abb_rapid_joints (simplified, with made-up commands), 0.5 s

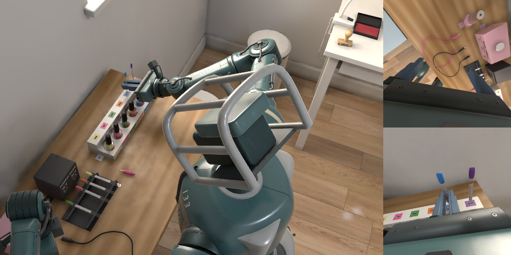R joints 49 85 -79 110 -23 -29 111, 526 -438 100, 94 -5 -34, -5 -100 1, 9. L joints 111 56 -93 116 -73 98 -74, 389 227 244, -1 -1 -100, 71 -70 0, 110. Torso joints 366. Base. Camera -20 518 1234, 19 -60 -78, -94 -35 5
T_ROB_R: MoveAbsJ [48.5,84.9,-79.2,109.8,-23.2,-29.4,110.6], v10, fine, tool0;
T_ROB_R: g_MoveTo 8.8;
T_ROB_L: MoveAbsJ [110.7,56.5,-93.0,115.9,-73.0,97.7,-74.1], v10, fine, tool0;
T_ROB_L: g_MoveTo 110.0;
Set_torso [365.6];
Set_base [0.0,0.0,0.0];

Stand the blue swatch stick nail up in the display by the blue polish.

T_ROB_R: MoveAbsJ [47.4,84.2,-79.3,108.8,-26.0,-29.4,113.5], v20, fine, tool0;
T_ROB_R: g_MoveTo 6.1;
